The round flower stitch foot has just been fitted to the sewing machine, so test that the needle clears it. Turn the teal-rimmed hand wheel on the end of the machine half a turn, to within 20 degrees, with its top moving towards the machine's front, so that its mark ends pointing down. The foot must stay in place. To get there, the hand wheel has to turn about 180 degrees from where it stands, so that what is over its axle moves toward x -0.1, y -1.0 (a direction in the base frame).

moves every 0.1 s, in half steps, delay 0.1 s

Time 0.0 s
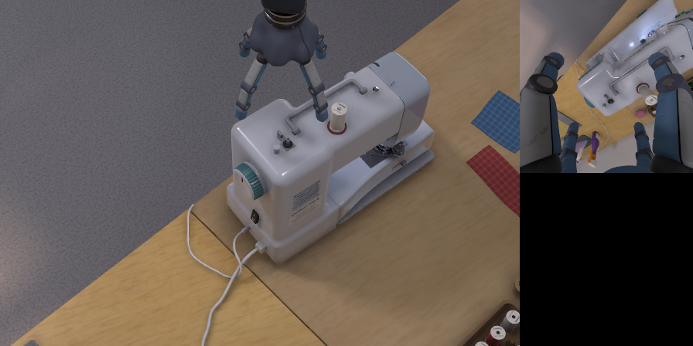C558 R513766458500600500569500428150t500414647i586500647m500586647r414500647e526724520

hold
B501499501
B503497504
B506493508
B508489513
B511486518
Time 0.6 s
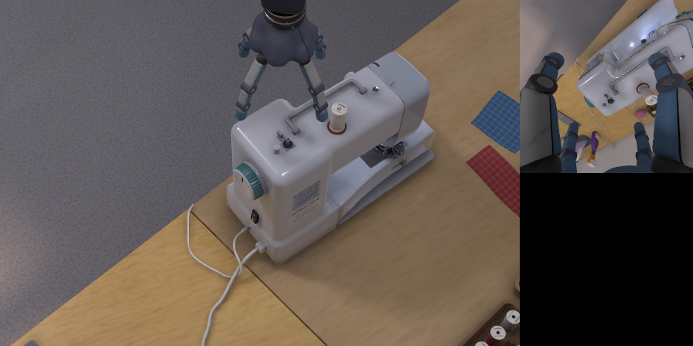C558 R512766458500600500570500429150t500414647i586500647m500586647r414500647e524724521

B515483522
B518480525
B520477529
B522474533
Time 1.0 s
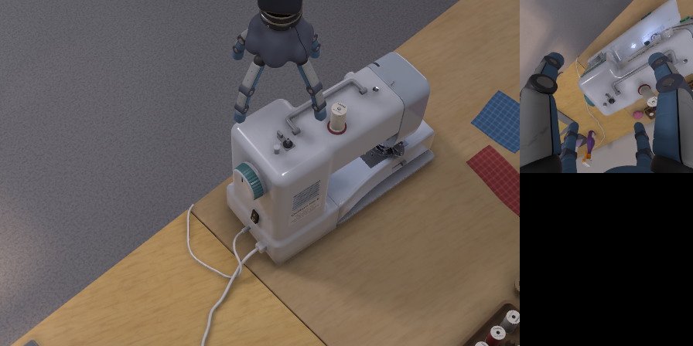C558 R510766457500600500575500434150t500414647i586500647m500586647r414500647e517724521

B525470537
B528468541
B531465544
B534463548
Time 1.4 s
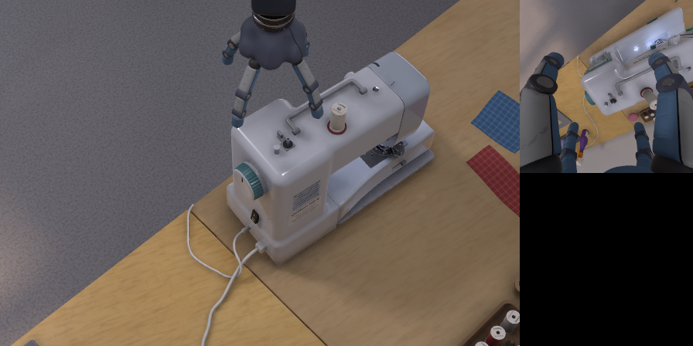C558 R508766456500600500582500443150t500414647i586500647m500586647r414500647e507724520

B536460551
B537458554
B539456556
B542455559
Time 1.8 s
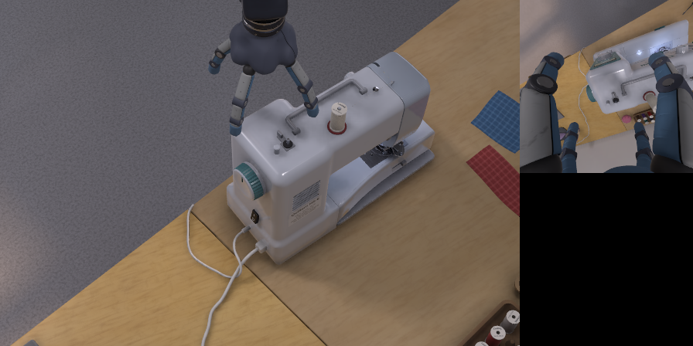C558 R504766454500600500590500456150t500414647i586500647m500586647r414500647e493724517

B544453561
B545451564
B546449566
B547448567
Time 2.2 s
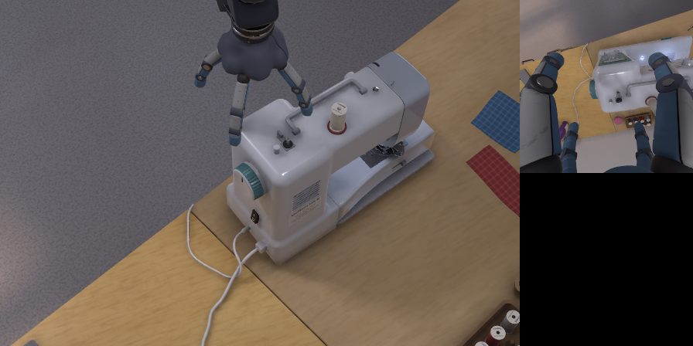C558 R501766451500600500597500474150t500414647i586500647m500586647r414500647e477724510

B549447568
B550447570
B551446571
B551445572
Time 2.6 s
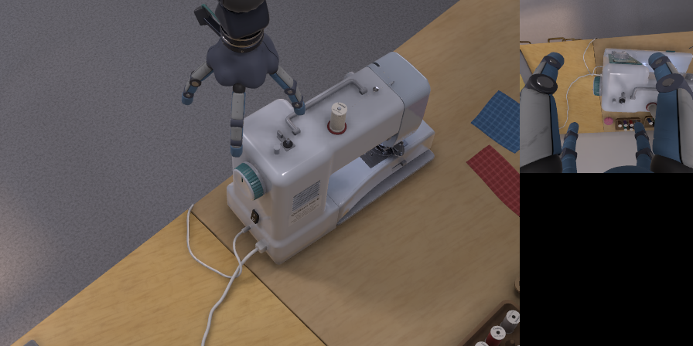C558 R497766446500600500600500495150t500414647i586500647m500586647r414500647e462724499

B551445572
B551445572
B551445572
B551445572
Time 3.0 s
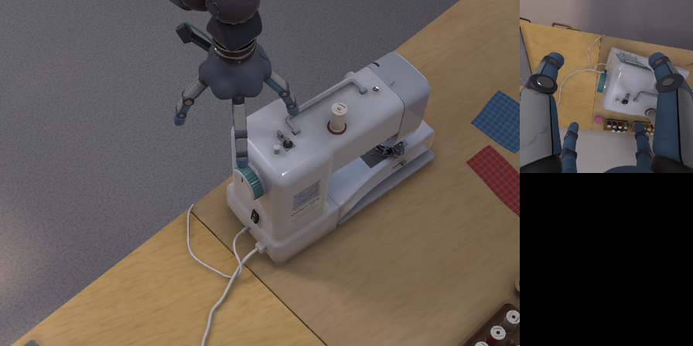C558 R495766441500600500599500517150t500414647i586500647m500586647r414500647e449724485

B551445572
B551446571
B550447569
B548448568
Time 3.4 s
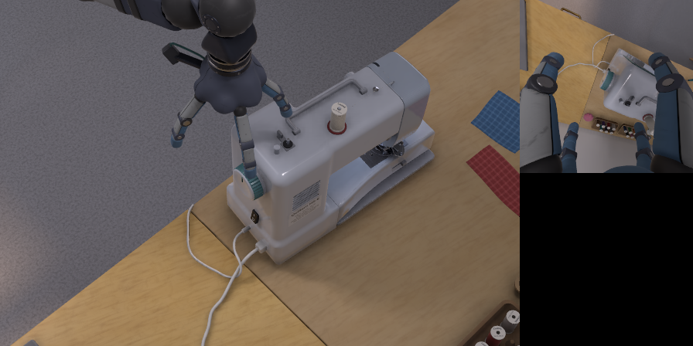C558 R494766435500600500593500537150t500414647i586500647m500586647r414500647e439724469

B547449567
B545450565
B544452562
B542453560
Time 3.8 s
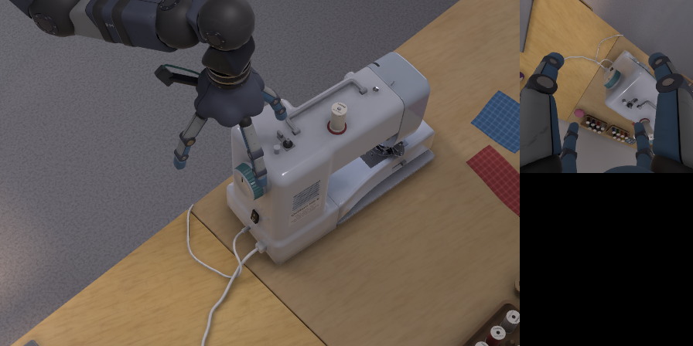C558 R493766430500600500583500555150t500414647i586500647m500586647r414500647e434724452

B541455558
B539457555
B537460552
B534462549
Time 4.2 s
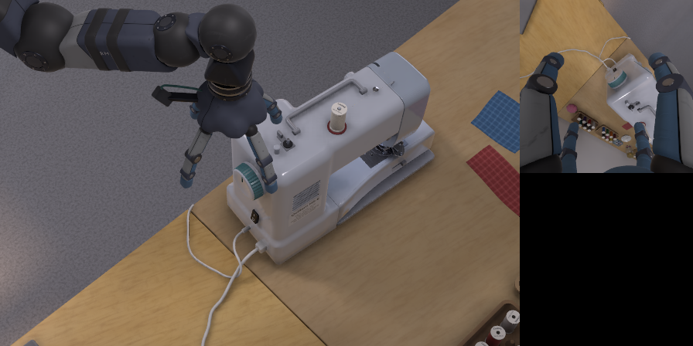C558 R494766426500600500573500569150t500414647i586500647m500586647r414500647e432724437

B531464546
B529466543
B527469539
B524472535
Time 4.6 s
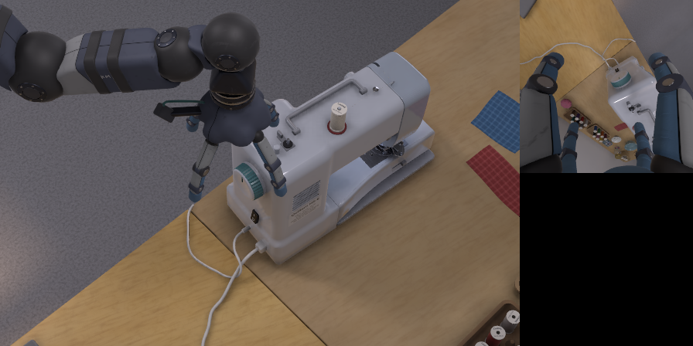C558 R495766422500600500563500578150t500414647i586500647m500586647r414500647e432724426

B521476531
B519479528
B516481524
B513484519
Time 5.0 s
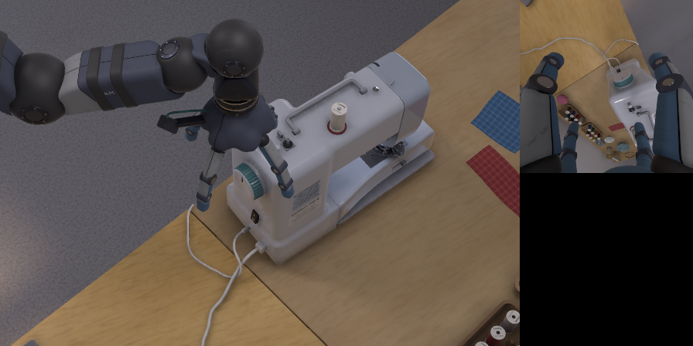C558 R497766420500600500555500583150t500414647i586500647m500586647r414500647e433724419

B510488515
B507492511
B504495506
hold
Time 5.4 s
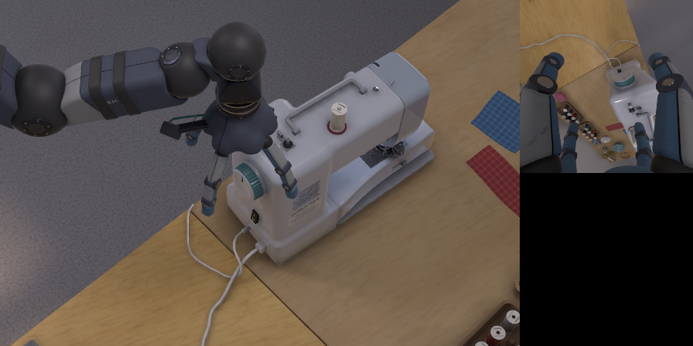C558 R497766419500600500552500586150t500414647i586500647m500586647r414500647e433724416

hold
hold
hold
R501504497499502494500t500502500i498500500m500498500r502500500
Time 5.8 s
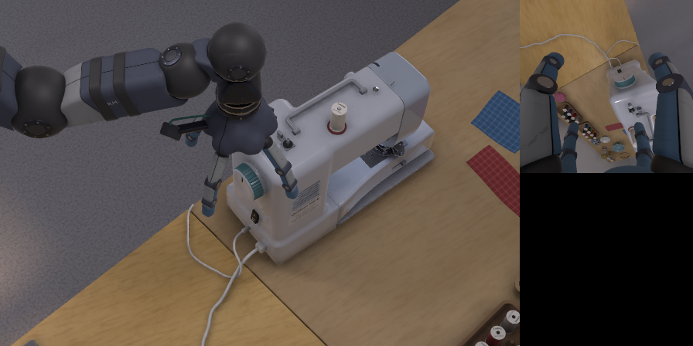C558 R497766419500600500552500586150t500414647i586500647m500586647r414500647e433724416

R501510497498506487500t500505500i495500500m500495500r505500500
R496518497497508479500t500508500i492500500m500492500r508500500
R495520498498510472500t500510500i490500500m500490500r510500500
R489520496500514469500t500510500i490500500m500490500r510500500
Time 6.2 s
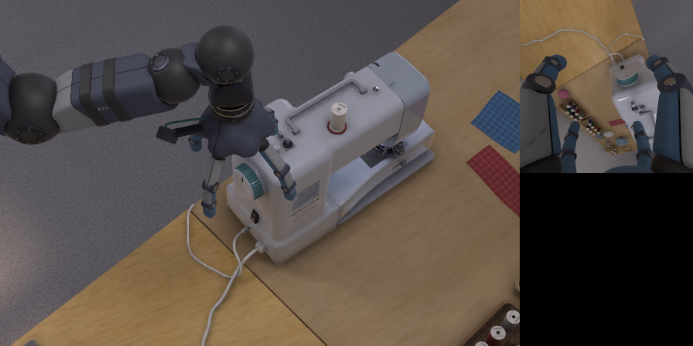C558 R497769419512599498555495583141t500421647i579500647m500579647r421500647e426731415

R487516495501516466500t500508500i489500500m500489500r511500500
R482514495503514465500t500506500i489500500m500489500r511500500
R480510496507514463500t500505500i489500500m500489500r511500500
R480508494509514464500t500506500i489500500m500489500r511500500
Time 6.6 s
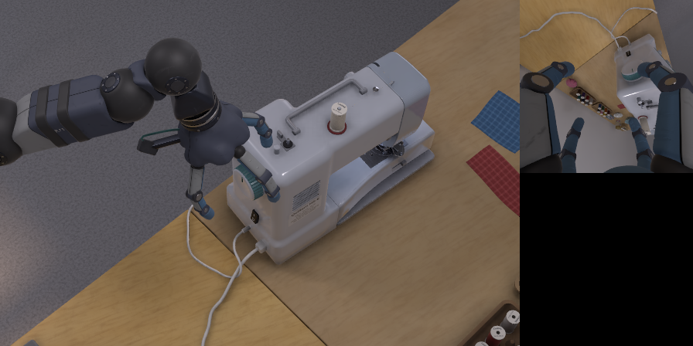C558 R495772418536593497561479577118t500432647i565500647m500565647r435500647e410742413

R477510493513514467500t500507500i496500500m500496500r504500500
R475512494517512470500t500508500i496500500m500496500r504500500
R477514493519512471500t500505500i500500499m500500499r500500499
R480516494524512475500i488500499m500488499r512500499e434516487
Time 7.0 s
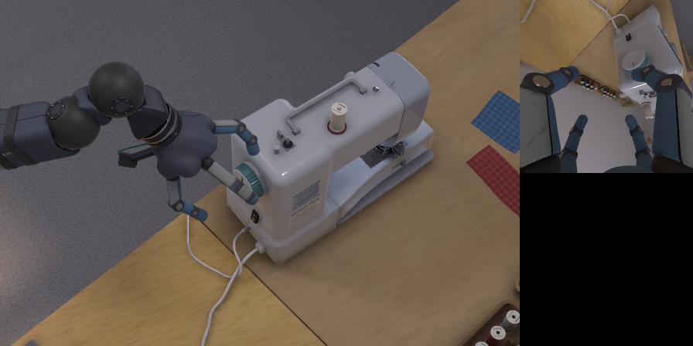C558 R490773417557582501560457567102t500440647i558500647m500558647r442500647e392748411

R479516497527510478500t500498500i499500500m500499500r501500500
R482518500532508483500t500501499i500500501m500500501r500500501
R482520504535506485500t500503499i504500500m500503500r497500500
R487516502536506487500t500504500
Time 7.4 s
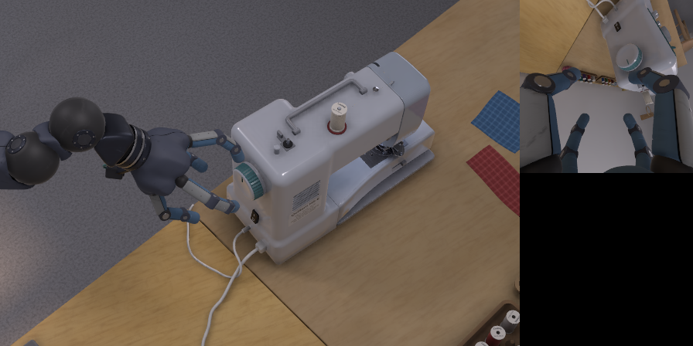C558 R487776417570571512557435551098t500441647i555500647m500555647r445500647e381750409

R487516502535506490500
R492510502536506492500m500501500r499500500
R495508503539506493500
R496506502539504493500
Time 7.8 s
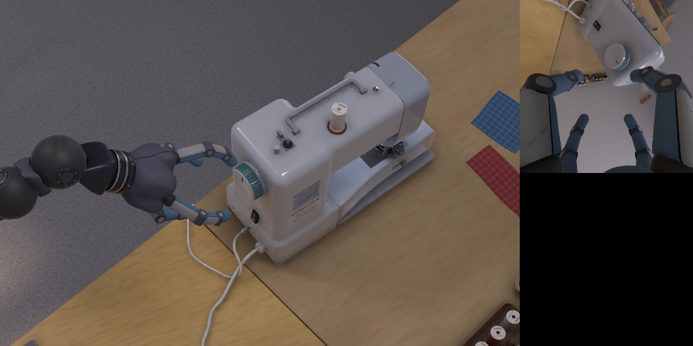C558 R485779418576560527553420528095t500444647i556500646m500556647r444500647e377750409

R497504504537502493500
R499502503537502493500
R502500504537502493500
R502500504538500495500
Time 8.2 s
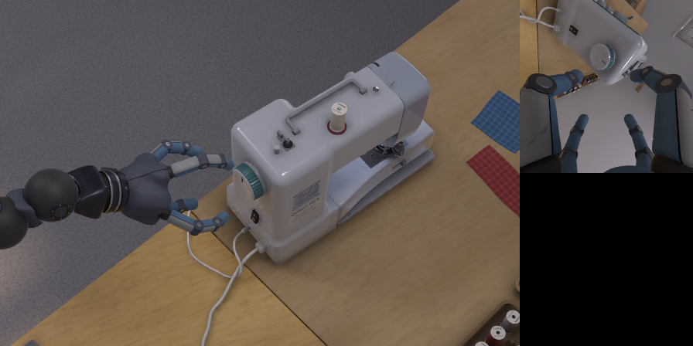C558 R484779419579546540549413503095t500444647i556500646m500556647r444500647e377750408

R503500505538500495500
R505502506538500495500
R504504509537498498500
R506504508537498498500
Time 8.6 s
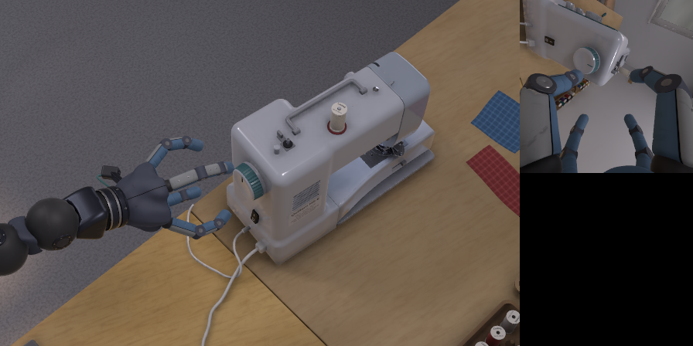C558 R485779421581530551546414478095t500444647i556500646m500556647r444500647e380750406

R505504511538500500500
R503506512538500500500
R505506511538500500500
R505506511536500501500
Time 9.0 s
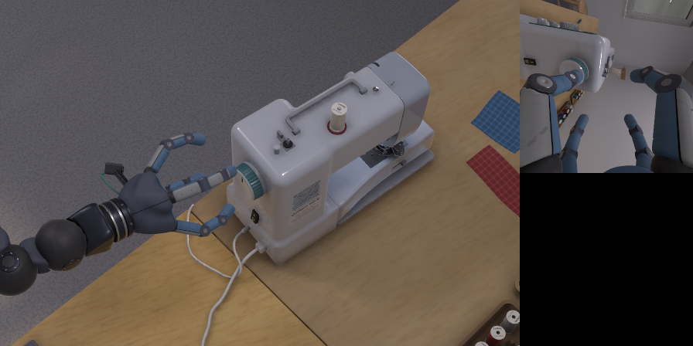C558 R486780423581514558546423455095t500444647i556500646m500556647r444500647e385749402

R503506510534502501500
R501504506528502502500
R500504504519502502500
hold
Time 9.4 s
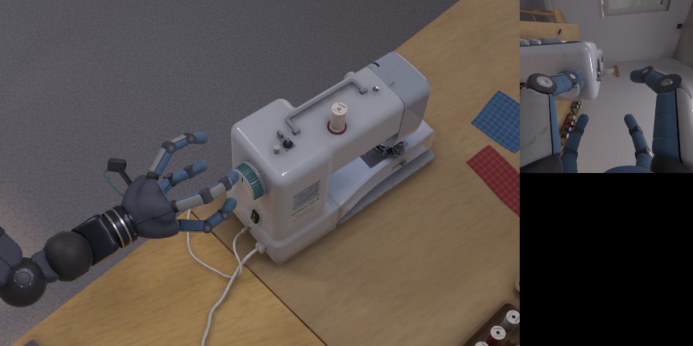C558 R487780425581501558545436438095t500444647i556500646m500556647r444500647e390747399

R501502502503500501500
hold
hold
hold
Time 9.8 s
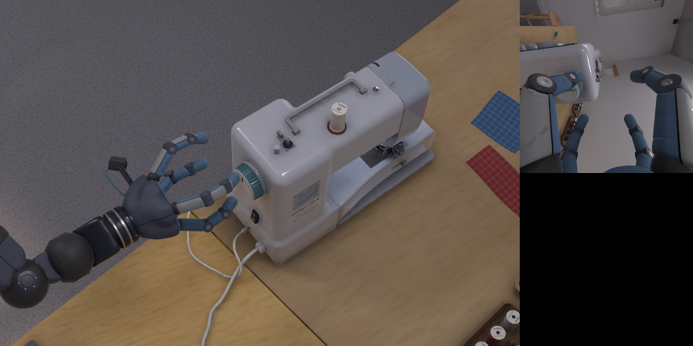C558 R487780425581500558546438436095t500444647i556500646m500556647r444500647e390747399

R500506500e498508501
R500520500e498522501
R500536500e500536500
R500548500e506540495
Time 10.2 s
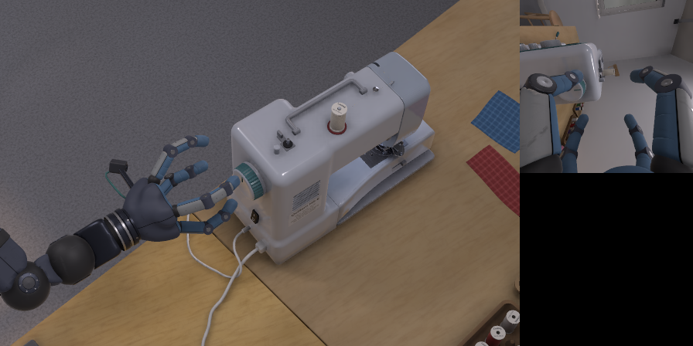C558 R487785425581500558546438436095t500444647i556500646m500556647r444500647e390751399

R500554500e512538492
R500548500e508538494
R500540500e500540500
R500538500e498542501
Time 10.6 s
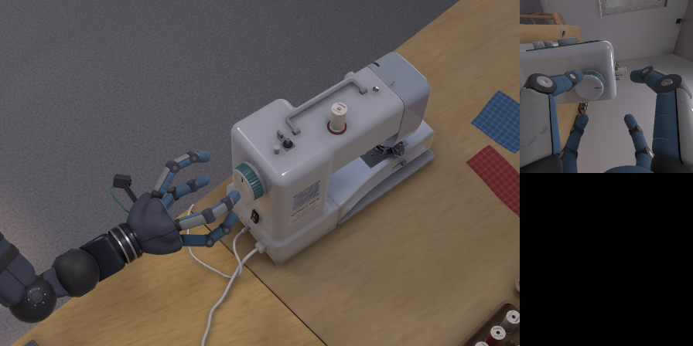C558 R487795425581500558546438436095t500444647i556500646m500556647r444500647e392760398

R500540500e498542501
R500536500e493544503
R500524500e486542509
hold
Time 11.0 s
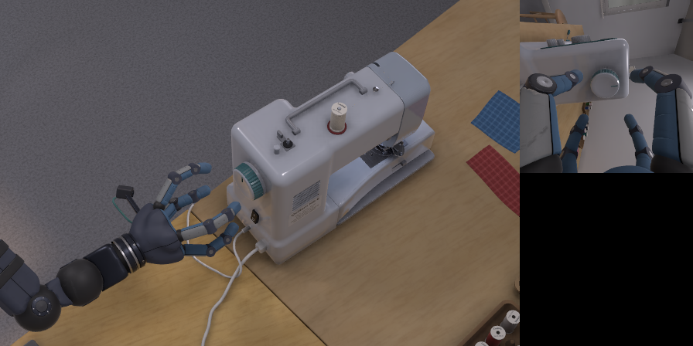C558 R487803425581500558546438436095t500444647i556500646m500556647r444500647e391769399

hold
hold
hold
hold
R513498509t500503500i497500500m500497500r503500500
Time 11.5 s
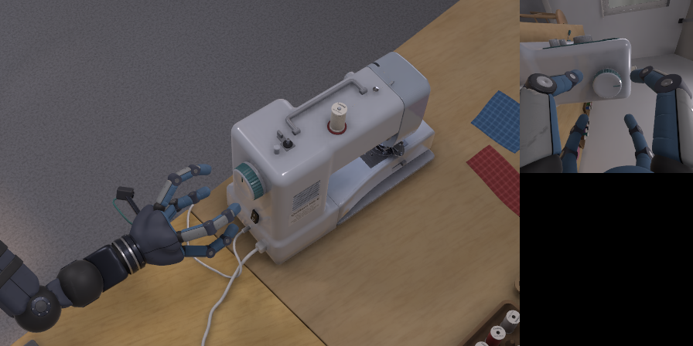C558 R487803425581500558546438436095t500444647i556500646m500556647r444500647e390770399

R527498518t500506500i494500500m500494500r506500500
R535498526500498500500t500509500i490500500m500491500r509500500
R535500527t500510500i489500500m500489500r511500500
R532500525t500511500i488500500m500488500r512500500
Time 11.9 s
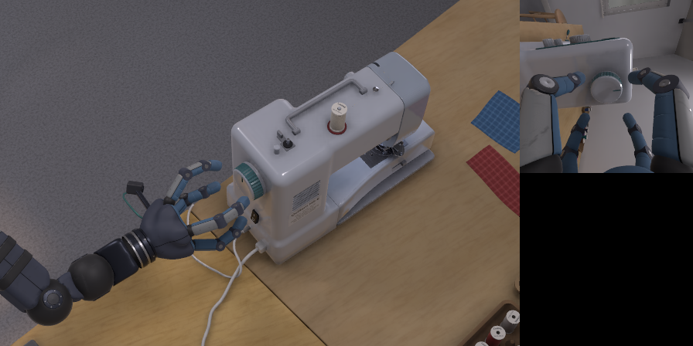C558 R493802429581500559546438436082t500451647i549500646m500550647r450500647e396768399

R525500519t500511500i488500500m500488500r512500500
R517502512t500503499i496500499m500496499r504500499
R511502508t500512497i484500496m500484496r516500496
R504500505t500501500i498500500m500498500r502500500
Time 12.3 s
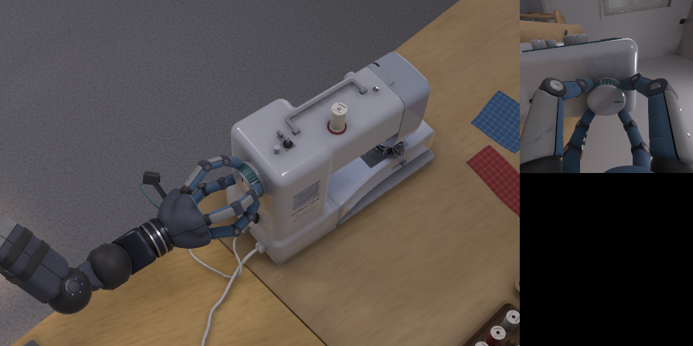C558 R498802433581500559546438436061t500461646i539500646m500539646r461500646e399767399

Rt500501500i498500500m500497500r503500500
Rt500511497i484500495m500483495r517500495
R503500501t500521492i470500488m500469487r531500487
Rt500525489i464500484m500464483r536500483
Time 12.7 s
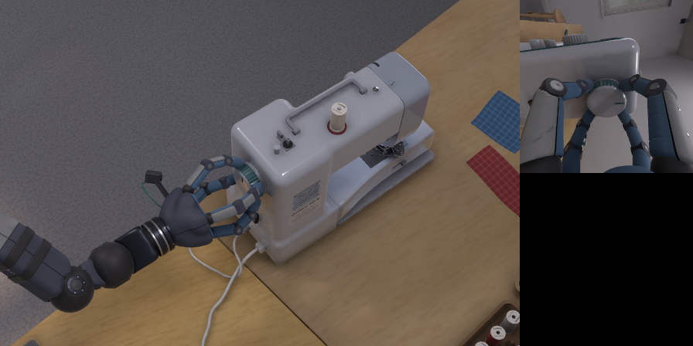C558 R498802433581500559546438436056t500464646i536500646m500537646r464500646e399767400

Rt500524490i466500485r534500484
Rt500523491m499466485r533500485
Rt500522491i468500486m499467485
R500500500499500498500r532500486
R500500500490500494500
R500500500480500485500
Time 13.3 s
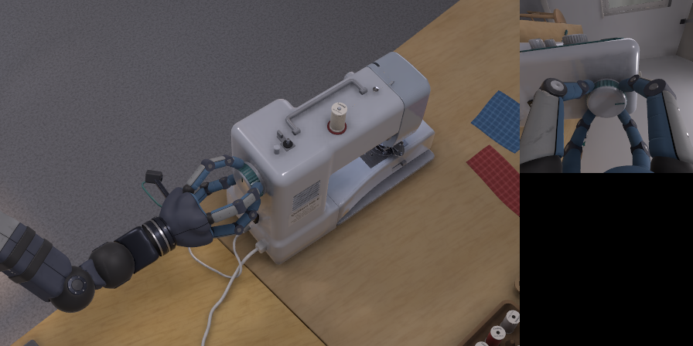C558 R498802433581500559545437437055t500465646i536500645m500536646r464500646e399767400

R500500500468500475500
R500500500456500468500
R500500500445500460500m501468486
R500500500437500453500
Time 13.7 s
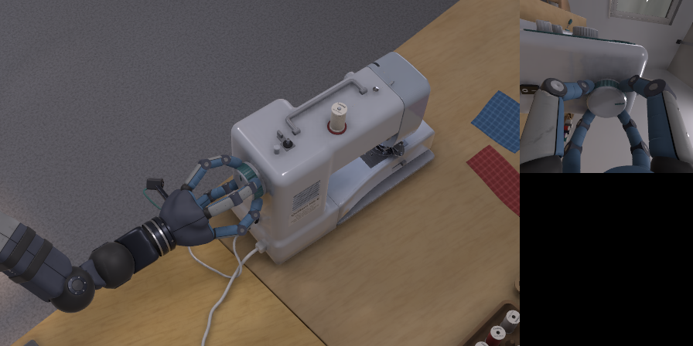C558 R498802433581500559530414458055t500465646i536500645m500536646r464500646e399767399

R502500499434500450500
R502500499432500451500
R500500500432500451500
R500500500432500451500
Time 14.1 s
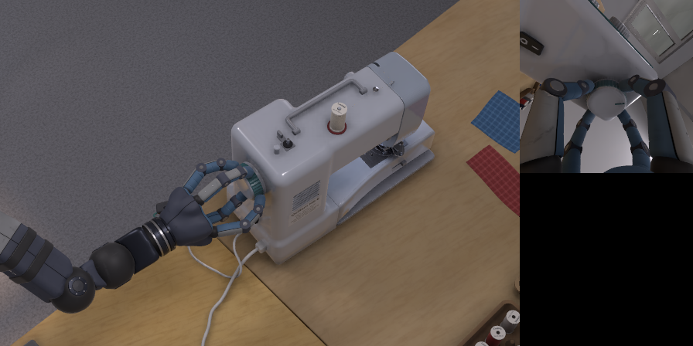C558 R498802433581500559496400506055t500465646i536500645m500536646r464500646e400767399

R500500500435500452500
R500500500437500453500
R500500500442500457500
R500500500446500462500
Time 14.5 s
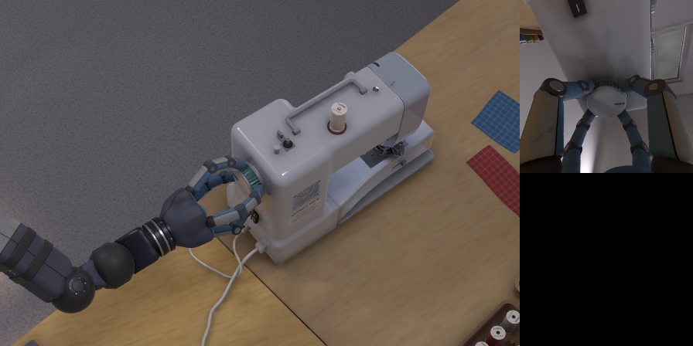C558 R498802433581500559463422550055t500465646i536500645m500536646r464500646e400767399

R500500500450500464500
R500500500455500466500
R500500500458500467500
R500500500458500469500
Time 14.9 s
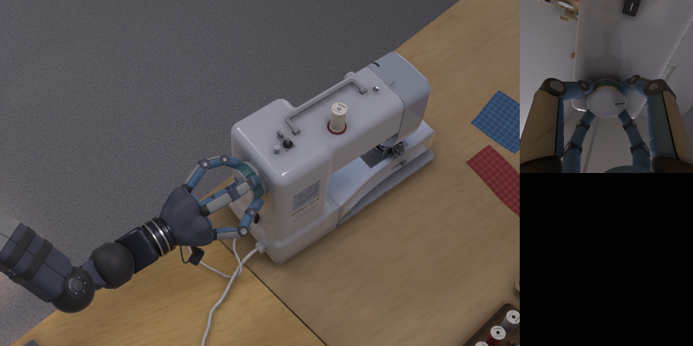C558 R498802433581500559447457573055t500465646i536500645m500536646r464500646e400767399

R500500500458500469500
R500500500459500471500
R500500500459500471500
R501500502459500471500
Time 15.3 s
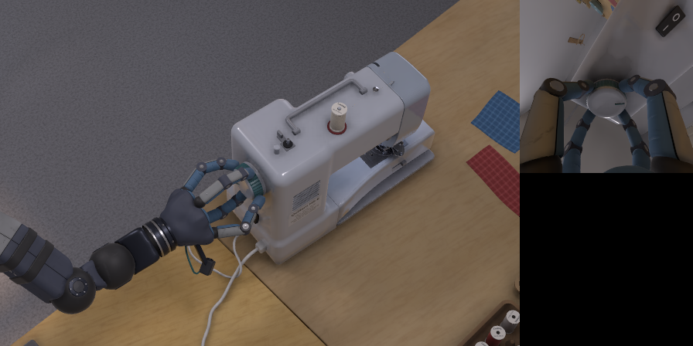C558 R498802433581500559441494581055t500465646i536500645m500536646r464500646e400767399

R500500500459500471500
R500500500462500472500
R500500500465500473500
R500500500466500476500
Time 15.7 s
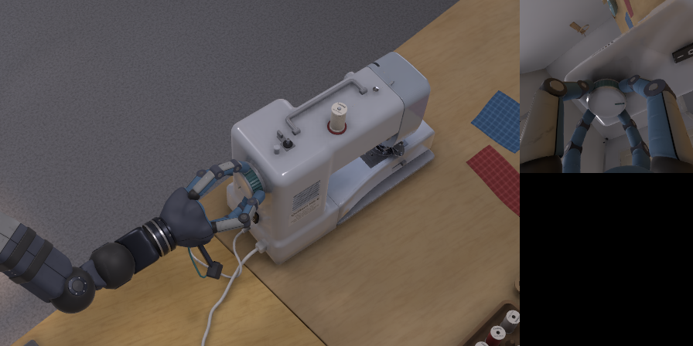C558 R498802433581500559444531577055t500465646i536500645m500536646r464500646e400767399

R500500500470500479500
R501500502473500480500
R500500500476500483500
R500500500482500486500
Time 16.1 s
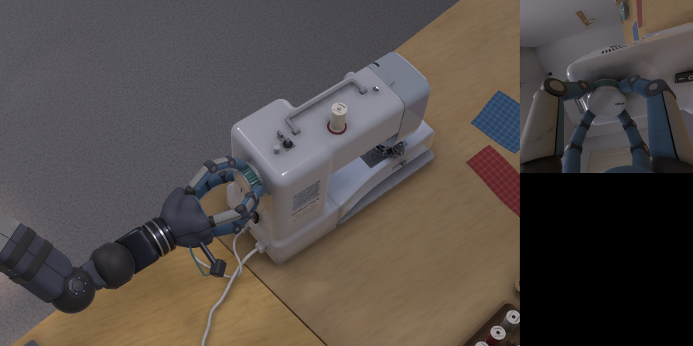C558 R498802433581500559451555567055t500465646i536500645m500536646r464500646e400767399

R500500500489500492500
hold
hold
Rt500516494i476500491m501475491r525501491
